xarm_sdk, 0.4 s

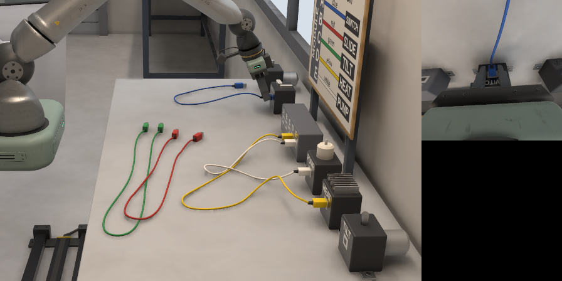R 720 149 48, 35 0 -94, 0 100 0, 26. Base. Camera 410 -1608 643, 8 92 -39, 100 -8 3
arm.set_servo_cartesian([719.9, 148.6, 48.4, 179.9, 20.5, -179.9])
arm.set_gripper_position(199)
base.move(0.0, 0.0, 0.0)

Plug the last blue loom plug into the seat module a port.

arm.set_servo_cartesian([716.7, 149.3, 55.2, 180.0, 20.4, -180.0])
arm.set_gripper_position(238)
base.move(0.0, -0.1, 0.0)
